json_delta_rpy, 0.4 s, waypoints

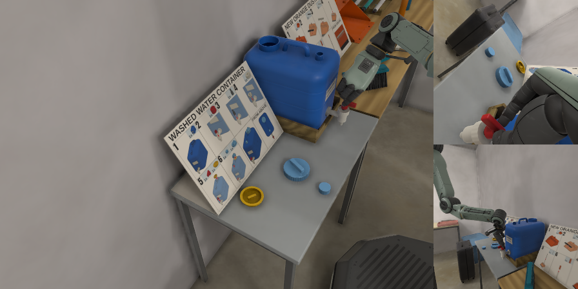R 488 -90 139, 33 8 -94, -23 97 0, 2, tips 20 40 149, 22 67 150, 8 54 76, -13 52 68. Camera -21 787 935, 59 -38 -71, -62 -77 -10

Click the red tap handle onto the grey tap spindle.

{"arm": {"position": {"x": -0.5, "y": 0.3, "z": 0.0}, "rotation": {"roll": -0.3, "pitch": 0.7, "yaw": 0.0}, "grip": 0.09, "thumb": {"thumb_x": 0.0, "thumb_y": -7.2, "thumb_z": 0.0}, "index": {"index_x": -1.1, "index_y": 9.7, "index_z": 0.0}, "middle": {"middle_x": 0.0, "middle_y": -2.0, "middle_z": 3.0}, "ring": {"ring_x": 0.0, "ring_y": -1.0, "ring_z": 3.0}}}
